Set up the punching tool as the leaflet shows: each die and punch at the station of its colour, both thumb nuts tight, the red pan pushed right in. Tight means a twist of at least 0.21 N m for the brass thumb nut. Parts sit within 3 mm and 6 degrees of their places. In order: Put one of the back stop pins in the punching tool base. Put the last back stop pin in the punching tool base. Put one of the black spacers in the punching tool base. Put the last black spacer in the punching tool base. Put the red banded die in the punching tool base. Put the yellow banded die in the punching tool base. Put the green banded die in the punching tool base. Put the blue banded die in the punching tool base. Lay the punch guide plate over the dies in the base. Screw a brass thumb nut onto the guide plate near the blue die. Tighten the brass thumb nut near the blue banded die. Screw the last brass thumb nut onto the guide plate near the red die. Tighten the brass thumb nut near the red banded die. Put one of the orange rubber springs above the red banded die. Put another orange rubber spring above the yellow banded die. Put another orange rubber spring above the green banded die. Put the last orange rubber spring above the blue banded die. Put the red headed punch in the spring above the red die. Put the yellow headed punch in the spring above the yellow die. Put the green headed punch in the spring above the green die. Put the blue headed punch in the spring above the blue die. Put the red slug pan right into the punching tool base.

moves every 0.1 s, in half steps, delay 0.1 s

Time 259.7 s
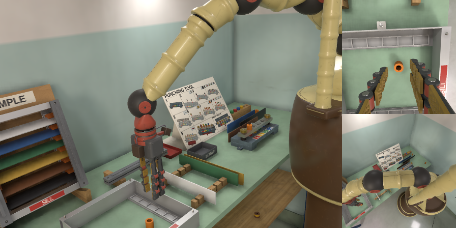C519 R472634464501600500573500432041e551495488

hold
hold
R505494503
hold
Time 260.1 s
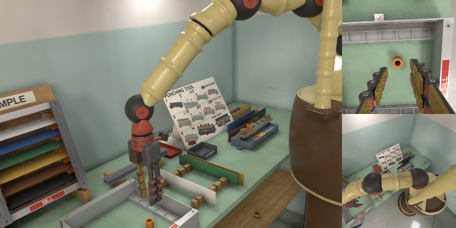C519 R471636462500600500573500432041e550499486

hold
hold
R502498499
hold
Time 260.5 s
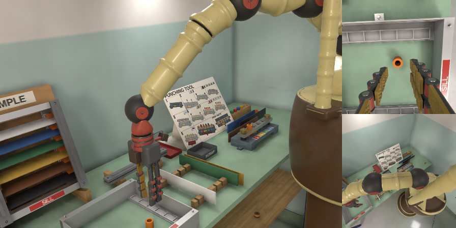C519 R471636462500600500573500432041e550499486

hold
hold
R497520495
R490544492502498499500
R492564494
